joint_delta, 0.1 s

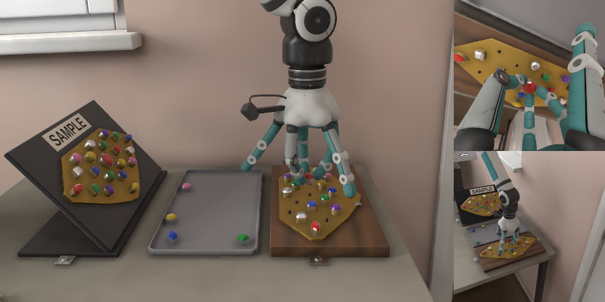R joints -16 66 73 0 42 -40, 669 180 802, -1 0 -100, 55 83 -1, 23, tips 0 -19 146, 100 -32 140, 11 15 146, -12 16 147, -90 -29 145. Torso joints 758. Base. Camera 598 -587 1100, -8 95 -31, 100 6 -5

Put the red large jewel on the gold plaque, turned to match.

R504506489501503483485t500507496i500500500m495495497r504494496l500500499
